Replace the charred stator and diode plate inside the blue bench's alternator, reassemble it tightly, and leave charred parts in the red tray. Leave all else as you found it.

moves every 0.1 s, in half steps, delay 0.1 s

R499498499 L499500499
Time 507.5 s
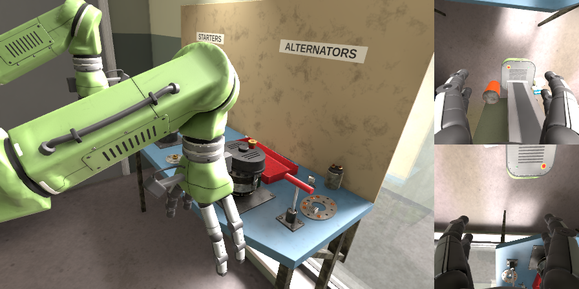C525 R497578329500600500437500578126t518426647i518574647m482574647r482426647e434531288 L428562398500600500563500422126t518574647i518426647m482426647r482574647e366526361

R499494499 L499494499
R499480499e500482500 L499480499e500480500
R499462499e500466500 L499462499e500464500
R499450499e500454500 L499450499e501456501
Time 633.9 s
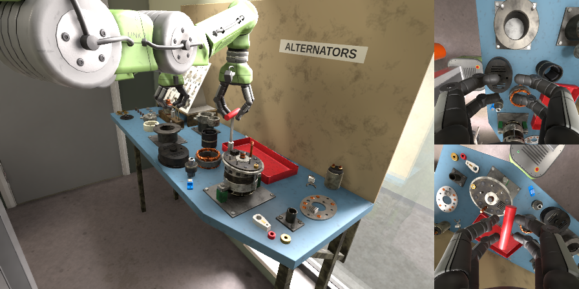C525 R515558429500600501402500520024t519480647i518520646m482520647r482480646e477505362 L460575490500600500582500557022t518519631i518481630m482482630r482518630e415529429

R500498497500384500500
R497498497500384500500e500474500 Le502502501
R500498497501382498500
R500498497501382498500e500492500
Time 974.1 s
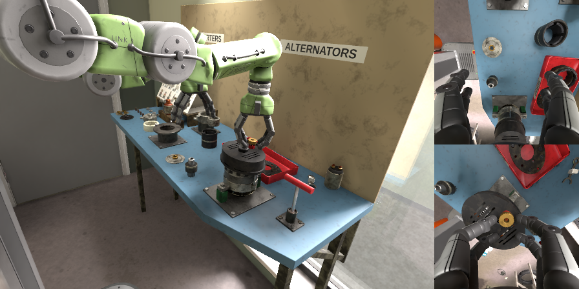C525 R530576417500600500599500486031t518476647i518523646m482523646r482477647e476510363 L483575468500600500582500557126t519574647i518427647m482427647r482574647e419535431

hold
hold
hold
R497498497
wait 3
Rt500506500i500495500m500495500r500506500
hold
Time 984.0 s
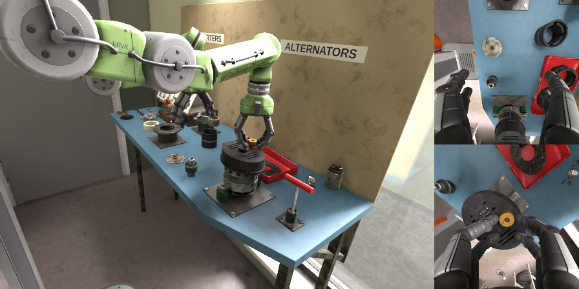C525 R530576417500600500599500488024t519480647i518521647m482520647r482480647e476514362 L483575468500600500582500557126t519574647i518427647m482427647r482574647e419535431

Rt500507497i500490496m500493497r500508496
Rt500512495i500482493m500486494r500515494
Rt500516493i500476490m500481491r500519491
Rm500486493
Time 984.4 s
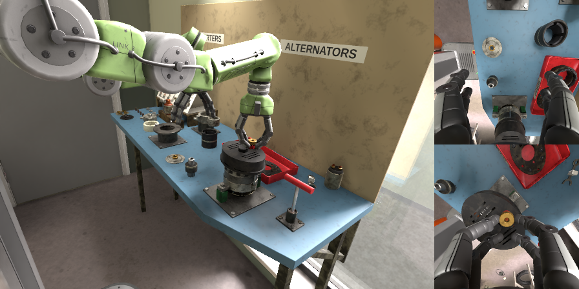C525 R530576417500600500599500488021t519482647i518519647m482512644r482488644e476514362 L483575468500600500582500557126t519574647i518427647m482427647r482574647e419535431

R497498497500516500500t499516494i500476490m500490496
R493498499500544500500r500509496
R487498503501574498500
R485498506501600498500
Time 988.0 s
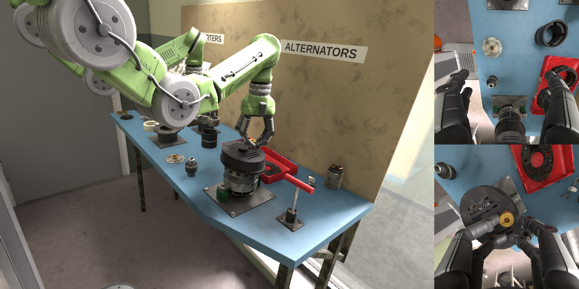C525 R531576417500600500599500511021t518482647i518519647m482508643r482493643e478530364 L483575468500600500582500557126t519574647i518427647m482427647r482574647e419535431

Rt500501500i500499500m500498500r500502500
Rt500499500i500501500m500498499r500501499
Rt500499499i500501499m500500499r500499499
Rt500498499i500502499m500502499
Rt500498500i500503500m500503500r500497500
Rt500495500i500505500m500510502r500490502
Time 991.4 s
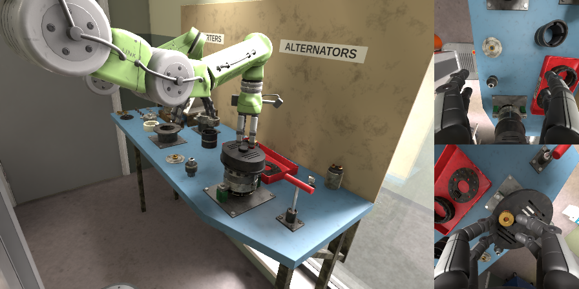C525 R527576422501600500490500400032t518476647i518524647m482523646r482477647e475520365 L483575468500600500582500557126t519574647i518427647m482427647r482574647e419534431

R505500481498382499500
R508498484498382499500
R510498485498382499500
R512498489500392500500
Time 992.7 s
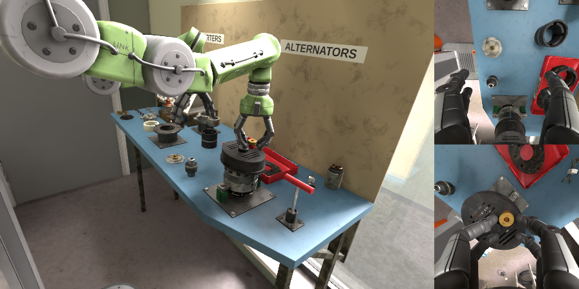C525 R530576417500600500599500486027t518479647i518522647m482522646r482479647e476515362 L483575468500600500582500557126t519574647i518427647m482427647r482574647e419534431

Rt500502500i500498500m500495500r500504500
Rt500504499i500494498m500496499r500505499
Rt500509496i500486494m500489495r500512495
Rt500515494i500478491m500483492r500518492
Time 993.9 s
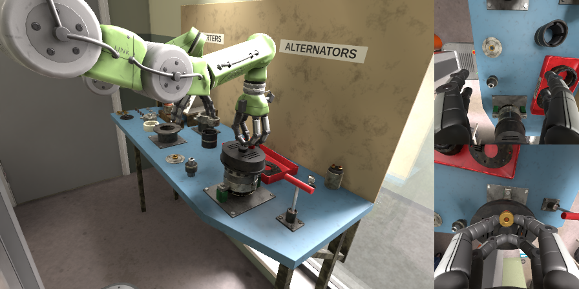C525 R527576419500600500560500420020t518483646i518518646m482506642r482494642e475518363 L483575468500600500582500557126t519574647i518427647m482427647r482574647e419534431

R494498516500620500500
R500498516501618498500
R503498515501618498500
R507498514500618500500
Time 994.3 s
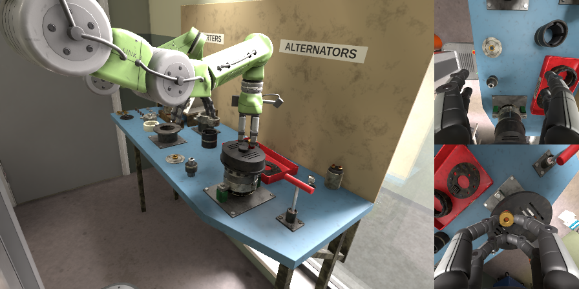C525 R527576423500600500479500402020t518483646i518518646m482506642r482494642e475520365 L483575468500600500582500557126t519574647i518427647m482427647r482574647e419534431

R511498512500618500500
R514498509500618500500
R513498506501618498500
R514498502501618498500
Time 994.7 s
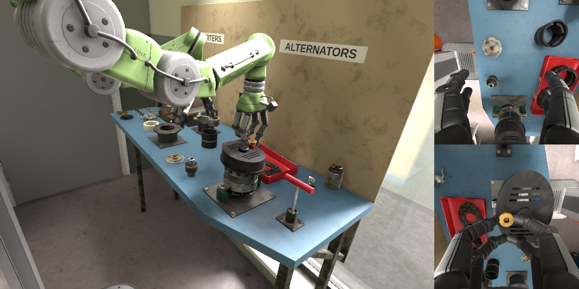C525 R529576426500600499413500451020t518483646i518518646m482506642r482494642e478521368 L483575468500600500582500557126t519574647i518427647m482427647r482574647e419534431

R515498497500618500500
R515498494500620500500
R515498492500618500500
R512498489501618498500
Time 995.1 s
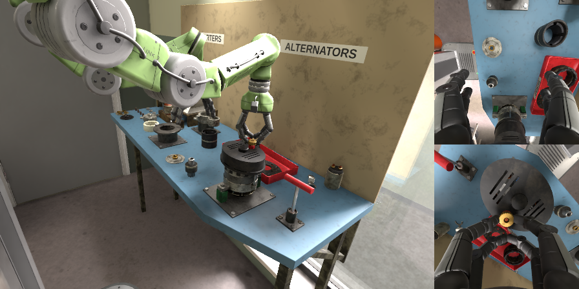C525 R533576426500600499406500534020t518482647i518518646m482506642r482494642e480522370 L483575468500600500582500557126t519574647i518427647m482427647r482574647e419534431

R510498485501618498500
R507498482500618500500
R503498481500618500500
R500498482500618500500
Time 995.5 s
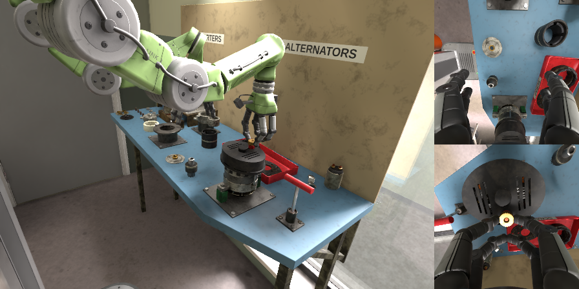C525 R535576423500600500463500593020t518483647i518518646m482506642r482494642e481524369 L483575468500600500582500557126t519574647i518427647m482427647r482574647e419534431

R495498481500618500500i500479492r500508497
R493498481500618500500
R489498483500620500500
R486500486501620498500
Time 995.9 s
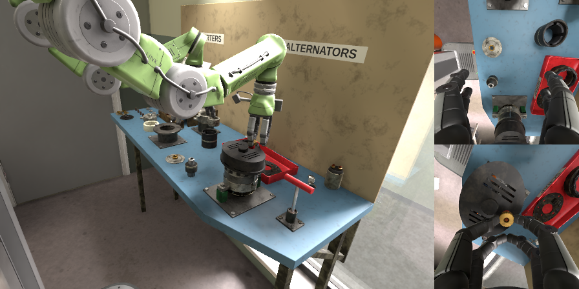C525 R535576420500600500545500589020t518483647i518518647m482506642r482494643e481527366 L483575468500600500582500557126t519574647i518427647m482427647r482574647e419534431

R483498489501616498500t500514494i500480492m500493497r500507496
R485498493500600500500m500494498r500506497
R488500495500580500500t500513495i499481493m500495498
R491498498500546500500
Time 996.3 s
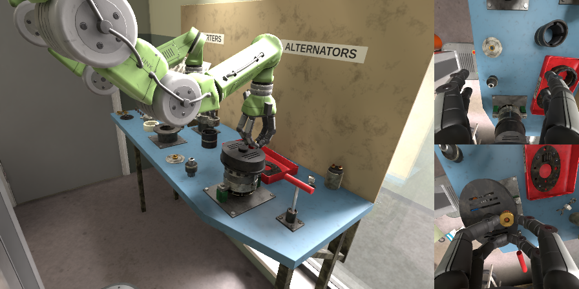C525 R532577417500600500596500530020t518483646i518518647m482506643r482494642e478530364 L483575468500600500582500557126t519574647i518427647m482427647r482574647e419534431

hold
hold
hold
Rt500510496i499485495m500496498r500504498
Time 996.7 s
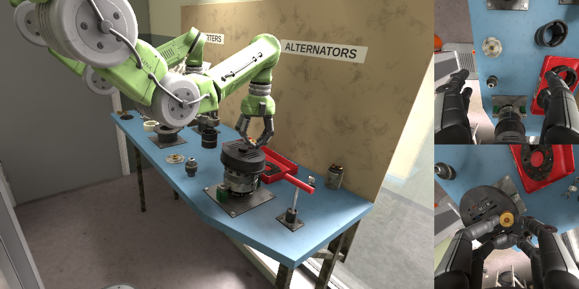C525 R531576417500600500600500510020t518483647i518518647m482506643r482494643e478530364 L483575468500600500582500557126t519574647i518427647m482427647r482574647e419534431

Rt500503499i500495499m500498500r500502500
Rt500499500i500501500m500501500r500499500
Rt500499500i500501500r500499500
Rt500498500i500502500m500502500r500498500
Rt500498500i500502500m500503500r500498500
Rt500495500i500505500m500508501r500492501
Rt500496500m500511502r500489502
Rt500498500i500502500m500511503r500488503
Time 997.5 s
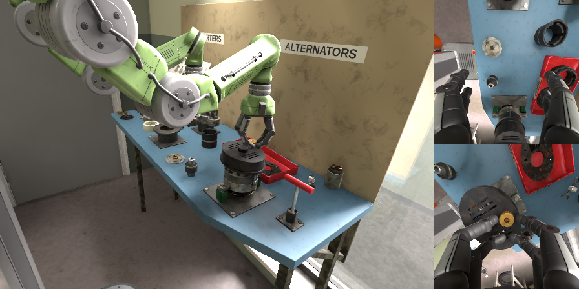C525 R531576417500600500599500510030t518477647i518523647m482512644r482489644e478530364 L483575468500600500582500557126t519574647i518427647m482427647r482574647e419534431

Rm500508502r500491502
R500500497500496500500m500505502
R504500498500472500500m500503501r500497501
R507498501500442500500r500498501
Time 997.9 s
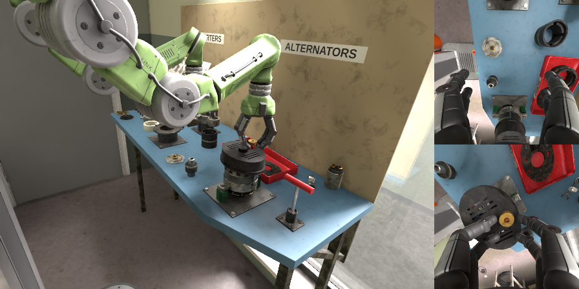C525 R532577417500600500599500513032t518477647i518524647m482522646r482478646e478530364 L483575468500600500582500557126t519574647i518427647m482427647r482574647e419534431

R510498503500412500500
R512498507500392500500i500499499m500501500
R512498510500384500500t501500500
R510498513500382500500
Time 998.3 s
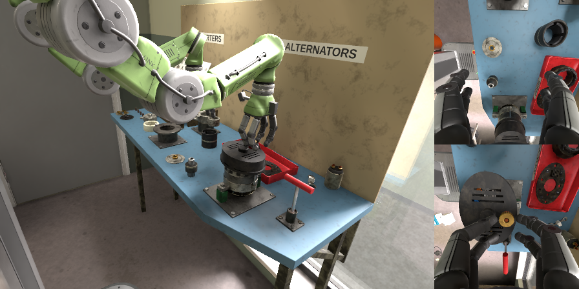C525 R534576419500600500571500571031t518477647i518524647m482523647r482477647e479528365 L483575468500600500582500557126t519574647i518427647m482427647r482574647e419534431

R506498515500382500500
R501498514500382500500
R497498516500382500500
R494498516500380500500
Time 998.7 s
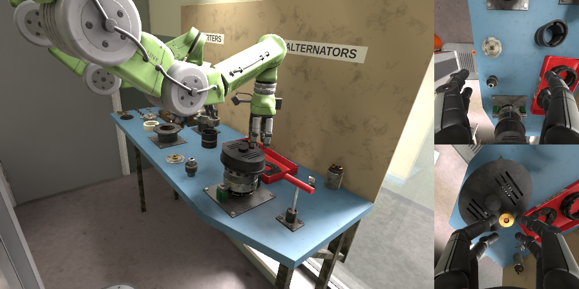C525 R535577422500600500494500600031t519477647i518523646m482523647r482477647e481525368 L483575468500600500582500557126t519574647i518427647m482427647r482574647e419534431

R490498515500380500500
R487498513500382500500
R484500510500382500500
R482500506500382500500
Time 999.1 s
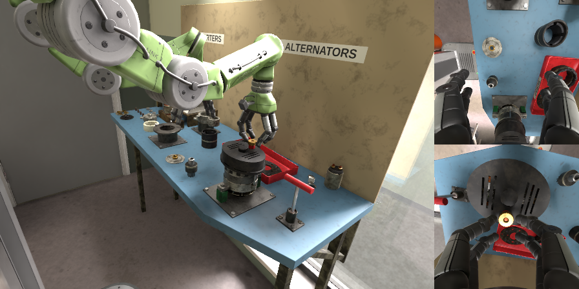C525 R534577425500600500420500561031t519477647i518523646m482523647r482477647e481523370 L483575468500600500582500557126t519574647i518427647m482427647r482574647e419534431

R482498503500382500500e491488498
R482496500500382500500e490486497
R481498495500382500500
R481500492500382500500
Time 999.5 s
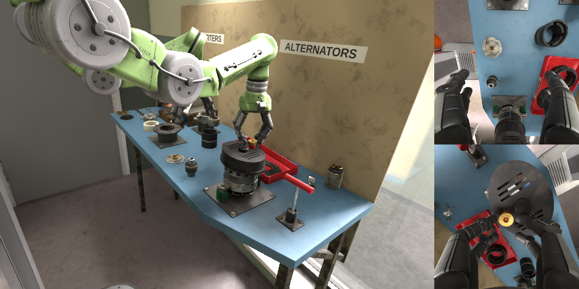C525 R530576426500600500402500480031t519477647i518523646m482523647r482477647e479521369 L483575468500600500582500557126t519574647i518427647m482427647r482574647e419534431

R483500489500382500500
R486498486500382500500
R489498483500382500500
R493498481500382500500
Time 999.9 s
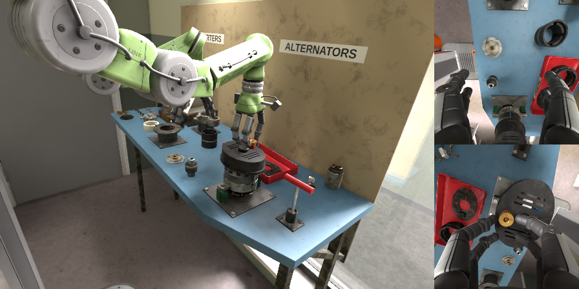C525 R527577424500600500450500413031t519477647i518523646m482523647r482477647e476521367 L483575468500600500582500557126t519574647i518427647m482427647r482574647e419534431

R495500481500382500500
R500500482500382500500
R505498481500382500500
R507498482500382500500
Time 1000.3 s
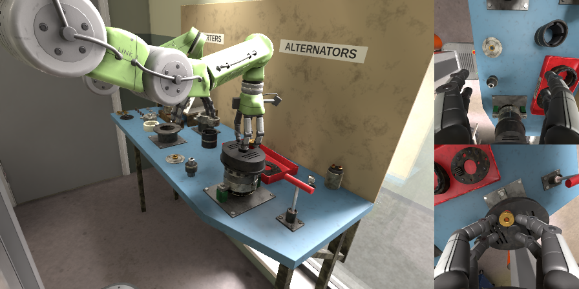C525 R527577420500600500532500405031t519477647i518523646m482523646r482477647e475519364 L483575468500600500582500557126t519574647i518427647m482427647r482574647e419534431

R510500485500380500500
R512500486498384499500
R511498491498400499500
R512500492498420499500
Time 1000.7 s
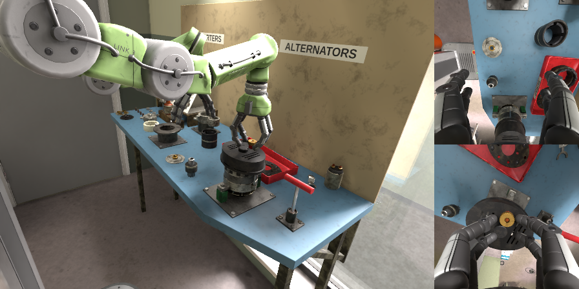C525 R529576418500600500591500460031t519477647i518523646m482523647r482474647e475517362 L483575468500600500582500557126t519574647i518427647m482427647r482574647e419534431

R507500495500452500500
Rr500501499
Rr500501499
hold
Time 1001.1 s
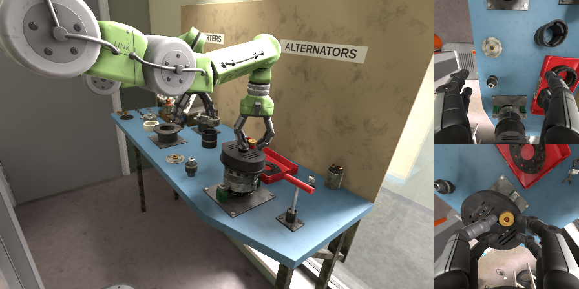C525 R531577417500600500599500488031t519477647i518523646m482523647r482477646e476515362 L483575468500600500582500557126t519574647i518427647m482427647r482574647e419534431

Rt500503500i500498500m500497500r500503500
Rt500505500i500496501m500495500r500504501
Rt500505500
Rt500505500i500495500m500495500r500504500
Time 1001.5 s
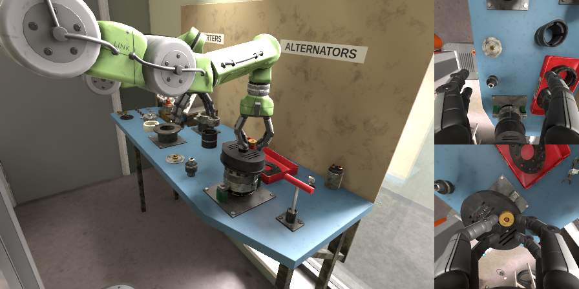C525 R530577417500600500599500487025t519480647i518521647m482520647r482479646e476515362 L483575468500600500582500557126t519574647i518427647m482427647r482574647e419534431

Rt500501500i500497500m500499500r500502500
Rt500511496i500484494m500486495r500514495
Rt499520490i500471486m500474487r500527487
Rt499526486i500464479m500467481r500533481
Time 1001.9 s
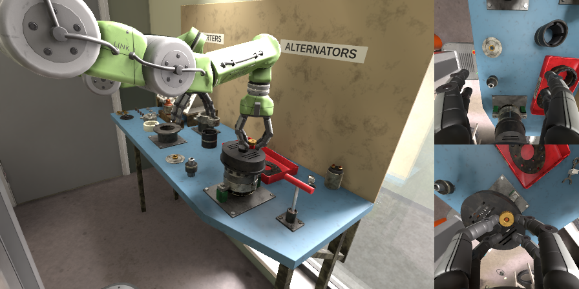C525 R530577417500600500599500487021t519482647i518519647m482512645r482487645e476515362 L483575468500600500582500557126t519574647i518427647m482427647r482574647e419534431

R497498500500504500500t500524488i500466482m500479488r500521488
R494496500500528500500t500524489m500481490r500519490
R490496502500558500500i500467483
R488496505500588500500
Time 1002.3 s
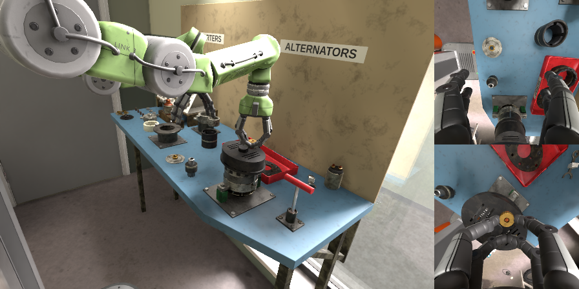C525 R530577417500600500597500474019t518483646i518518646m482505641r482495641e476515362 L483575468500600500582500557126t519574647i518427647m482427647r482574647e419534431

R485496508500608500500t500523490i500468485m500482491r500518491
R487496513501616498500t501521490i500469485m500484491r500516491
R488496514501618498500t501520491i500471486m500485492r500515492
R493498515501618498500t501518492i499472487m500487493r500513493
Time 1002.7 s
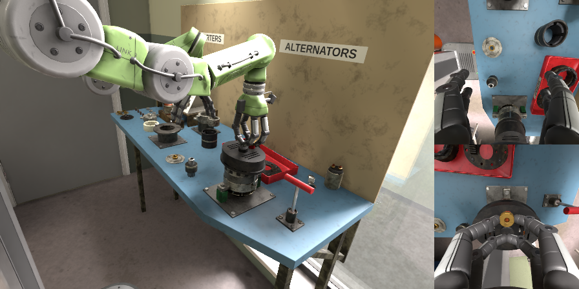C525 R527577420500600500552500415019t518483646i518518646m482505642r482494642e475518363 L483575468500600500582500557126t519574647i518427647m482427647r482574647e419534431

R496498517500618500500t500517493i499474489m500489494r500511494
R499496517500618500500i499475489m500490495r500510495
R503496515501618498500t500516494i499476490
R507498514501618498500i499476490m500491496r500509496
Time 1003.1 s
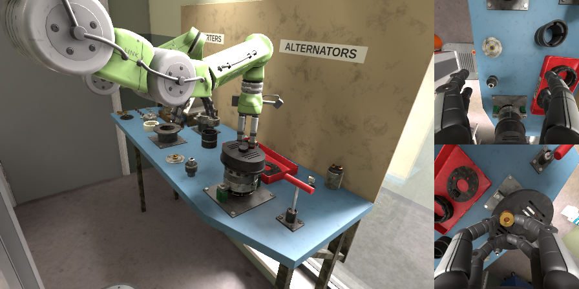C525 R527577423500600499471499404020t518483646i518519647m482505642r482494642e476520366 L483575468500600500582500557126t519574647i518427647m482427647r482574647e419534431

R510498513500618500500t500515494i499477491
R512498510500618500500i499478491m500492496r500508496
R513498506501618498500t500513495i499480492m500494497r500506497
R516498503501618498500i499481493m500495498r500505498
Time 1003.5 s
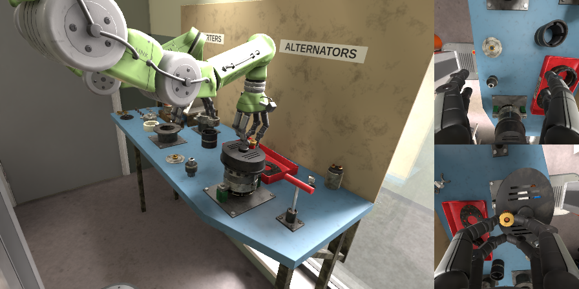C525 R529577426500600500409500458020t518483647i518519647m482505642r482494642e478521368 L483575468500600500582500557126t519574647i518427647m482427647r482574647e419534431

R516498500500618500500t500512495i499482493m500496498
R514498496500618500500i499482493r500504498
R514498493500618500500i499483493m500496498
R512498489500618500500i499483493
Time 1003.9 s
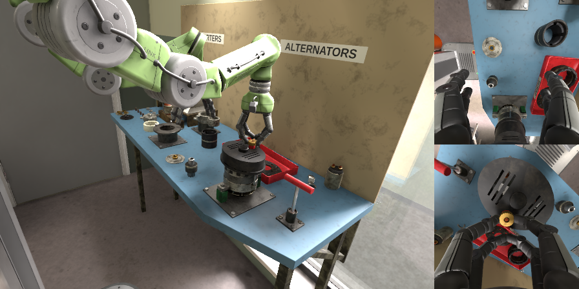C525 R533577426500600500408500540020t518482647i518518647m482506643r482493643e480522370 L483575468500600500582500557126t519574647i518427647m482427647r482574647e419534431

R510498488500614500500t500513495i499482493m500495498r500505498
R506498487500600500500t500515495i499481493m500493497r500507497
R502498488500580500500t500515494i499480492
R501498493501546498500i499480492
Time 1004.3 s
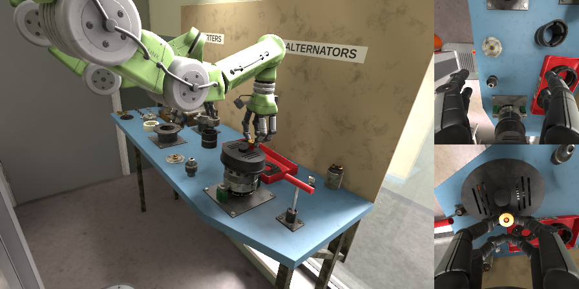C525 R535577423500600500461500592020t518482647i518518646m482506643r482494643e482524369 L483575468500600500582500557126t519574647i518427647m482427647r482574647e419534431

Rt500514494i499481493m500494497r500506497
R498498499500502500500i498482494m500495498r500505498
Rt501513495i498483494
Ri498483494m500496498
